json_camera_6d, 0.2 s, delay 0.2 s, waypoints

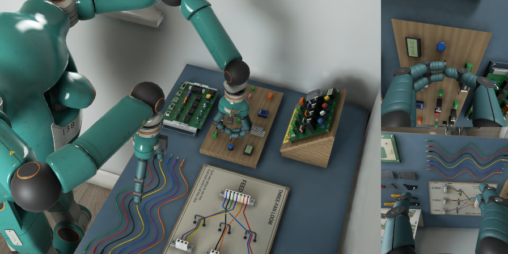R -101 112 1488, -5 73 68, 24 -65 72, 126, tips 0 -75 146, 12 74 147, -12 74 147. L 125 22 1925, -2 74 67, -97 -19 18, 0, tips 0 8 130, 12 -8 131, -12 -8 131. Base. Camera 1357, 5 -73 -68
{"right": {"position": [-0.101, 0.112, 1.488], "rotation": [-0.970, -0.197, 0.143, 0.238, -0.652, 0.720], "gripper": 0.126, "thumb": [0.000, -0.075, 0.146], "index": [0.012, 0.074, 0.147], "middle": [-0.012, 0.074, 0.147]}, "left": {"position": [0.125, 0.022, 1.925], "rotation": [-0.260, 0.644, -0.720, -0.965, -0.189, 0.180], "gripper": 0.000, "thumb": [0.000, 0.008, 0.130], "index": [0.012, -0.008, 0.131], "middle": [-0.012, -0.008, 0.131]}, "base": [0.000, 0.000, 0.000]}

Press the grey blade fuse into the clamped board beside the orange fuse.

{"right": {"position": [-0.101, 0.113, 1.488], "rotation": [-0.970, -0.197, 0.143, 0.238, -0.652, 0.720], "gripper": 0.126, "thumb": [0.000, -0.075, 0.146], "index": [0.012, 0.074, 0.147], "middle": [-0.012, 0.074, 0.147]}, "left": {"position": [0.087, -0.019, 1.932], "rotation": [-0.264, 0.643, -0.719, -0.964, -0.192, 0.182], "gripper": 0.000, "thumb": [0.000, 0.002, 0.126], "index": [0.012, -0.003, 0.128], "middle": [-0.012, -0.002, 0.128]}, "base": [0.000, 0.000, 0.000]}
